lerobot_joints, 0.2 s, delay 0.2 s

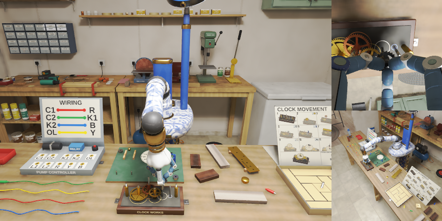R joints 1 64 4 38 3 83 -58, 679 37 111, -10 12 -99, 52 85 5, 7, tips 0 -12 132, 10 6 133, -9 6 133. Torso joints 578. Base. Camera 1315 72 651, -93 -3 -38, -3 100 0
{"j1.pos": 0.7, "j2.pos": 64.3, "j3.pos": 4.4, "j4.pos": 37.8, "j5.pos": 2.8, "j6.pos": 83.4, "j7.pos": -57.9, "grip.pos": 5, "thumb_x.pos": 0.0, "thumb_y.pos": -12.3, "thumb_z.pos": 132.3, "index_x.pos": 10.2, "index_y.pos": 5.6, "index_z.pos": 132.7, "middle_x.pos": -8.8, "middle_y.pos": 6.4, "middle_z.pos": 132.6, "t1.pos": 578.0, "forward.pos": 0.0, "left.pos": 0.0, "turn_left.pos": 0.0}

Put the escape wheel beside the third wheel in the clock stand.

{"j1.pos": -2.0, "j2.pos": 58.7, "j3.pos": 1.9, "j4.pos": 49.9, "j5.pos": -0.4, "j6.pos": 72.2, "j7.pos": -55.7, "grip.pos": 0, "thumb_x.pos": 0.0, "thumb_y.pos": -9.5, "thumb_z.pos": 130.5, "index_x.pos": 4.6, "index_y.pos": 2.6, "index_z.pos": 128.4, "middle_x.pos": -5.9, "middle_y.pos": 5.0, "middle_z.pos": 130.2, "t1.pos": 578.1, "forward.pos": 0.1, "left.pos": -0.1, "turn_left.pos": 0.0}
